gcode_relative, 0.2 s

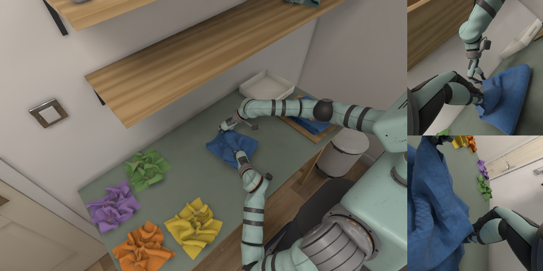R 659 29 838, 34 -5 -94, 30 95 5, 0, tips 11 33 105, 18 43 106, 3 41 107. L 501 92 860, 53 -20 -82, -77 30 -57, 0, tips 14 -37 105, 19 -45 106, 3 -39 105. Base. Camera 127 509 1720, 52 -35 -78, -63 -78 -7

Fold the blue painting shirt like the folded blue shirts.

T1 G91 G1 X-2.5 Y-4.0 Z7.4 A0.5 B0.4 C-1.9 S0.1
T2 G91 G1 X3.5 Y-0.2 Z7.5 A0.3 B1.4 C0.0 S0.0
